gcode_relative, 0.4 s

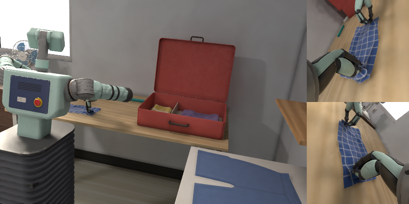R 532 -42 25, 0 0 -100, 70 71 0, 0, tips 14 37 102, 18 48 105, 3 48 104. L 534 178 25, 0 0 -100, -71 70 0, 0, tips 11 -40 102, 18 -46 105, 4 -44 103. Base. Camera -1209 -915 748, 93 22 -31, 25 -96 8

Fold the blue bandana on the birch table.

T1 G91 G1 X-2.3 Y0.4 Z-1.7
T2 G91 G1 X-2.0 Y0.2 Z-1.0 A0.0 B0.0 C0.0 S0.1
